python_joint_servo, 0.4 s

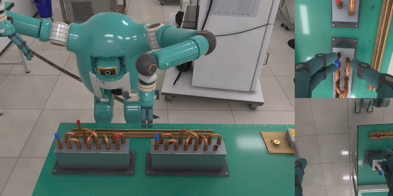R joints 145 100 -85 110 126 -115 -43, 336 -342 1201, 0 0 -100, 0 100 0, 126, tips 0 -75 146, 12 74 147, -12 74 147. L joints 116 65 -80 91 105 -92 51, 532 201 1039, 3 0 -100, -100 1 -3, 21, tips 0 19 145, 12 -19 146, -12 -19 146. Torso joints 440. Base. Camera 1313 234 1748, -79 -3 -61, -3 100 -1
right.servo_j([2.524, 1.750, -1.487, 1.922, 2.195, -2.015, -0.748])
right.gripper.move(0.126)
right.move_thumb(0.000, -0.075, 0.146)
right.move_index(0.012, 0.074, 0.147)
right.move_middle(-0.012, 0.074, 0.147)
left.servo_j([2.017, 1.140, -1.393, 1.584, 1.834, -1.613, 0.882])
left.gripper.move(0.021)
left.move_thumb(0.000, 0.019, 0.145)
left.move_index(0.012, -0.019, 0.146)
left.move_middle(-0.012, -0.019, 0.146)
torso.move(0.440)
base.move(0.000, 0.000, 0.000)

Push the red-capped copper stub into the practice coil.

right.servo_j([2.519, 1.750, -1.491, 1.924, 2.192, -2.009, -0.750])
left.servo_j([2.041, 0.981, -1.378, 1.747, 1.842, -1.566, 1.202])
left.gripper.move(0.022)
left.move_thumb(0.000, 0.020, 0.145)
left.move_index(0.012, -0.020, 0.146)
torso.move(0.441)
